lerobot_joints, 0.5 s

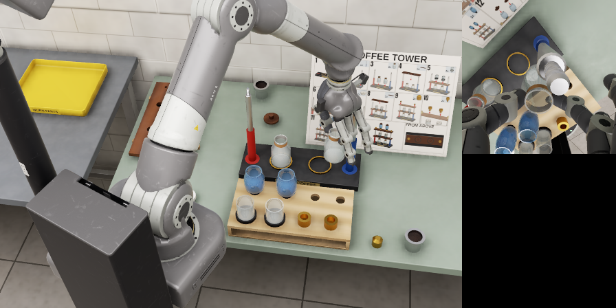R joints -5 43 -22 95 6 53 72, 635 -109 216, 1 0 -100, -36 -93 0, 31, tips 0 -29 175, 30 95 176, 0 26 178, -30 96 176. Torso joints 833. Base. Camera -469 -606 1451, 53 42 -74, 55 -83 -7
{"j1.pos": -5.3, "j2.pos": 42.5, "j3.pos": -21.7, "j4.pos": 95.5, "j5.pos": 6.3, "j6.pos": 53.0, "j7.pos": 71.7, "grip.pos": 21, "thumb_x.pos": 0.0, "thumb_y.pos": -28.8, "thumb_z.pos": 175.4, "index_x.pos": 30.3, "index_y.pos": 95.1, "index_z.pos": 176.0, "middle_x.pos": 0.0, "middle_y.pos": 26.0, "middle_z.pos": 177.8, "ring_x.pos": -30.3, "ring_y.pos": 95.8, "ring_z.pos": 176.0, "t1.pos": 833.1, "forward.pos": 0.0, "left.pos": 0.0, "turn_left.pos": 0.0}

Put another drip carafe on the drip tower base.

{"j1.pos": -10.0, "j2.pos": 50.9, "j3.pos": -21.8, "j4.pos": 90.8, "j5.pos": 11.8, "j6.pos": 50.4, "j7.pos": 83.7, "grip.pos": 11, "thumb_x.pos": 0.0, "thumb_y.pos": -19.3, "thumb_z.pos": 172.6, "index_x.pos": 30.3, "index_y.pos": 94.1, "index_z.pos": 176.2, "middle_x.pos": 0.0, "middle_y.pos": 11.1, "middle_z.pos": 172.8, "ring_x.pos": -30.3, "ring_y.pos": 94.7, "ring_z.pos": 176.7, "t1.pos": 833.2, "forward.pos": -0.3, "left.pos": 0.0, "turn_left.pos": 0.0}
